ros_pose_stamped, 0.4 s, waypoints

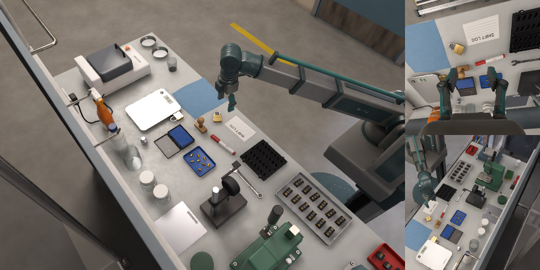R 510 485 181, 0 0 -100, -99 14 0, 62. Base. Camera -12 1018 1042, 44 -35 -83, -62 -79 0
pose: {position: {x: 0.5099, y: 0.4848, z: 0.1809}, orientation: {x: 0.655, y: -0.755, z: -0.002, w: 0.001}}
gripper: {position: 0.0624}
base: {forward: 0.0000, left: 0.0000, turn_left: 0.000}

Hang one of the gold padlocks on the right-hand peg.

pose: {position: {x: 0.5442, y: 0.4713, z: 0.1381}, orientation: {x: 0.853, y: -0.523, z: 0.002, w: -0.001}}
base: {forward: -0.0007, left: 0.0000, turn_left: 0.000}
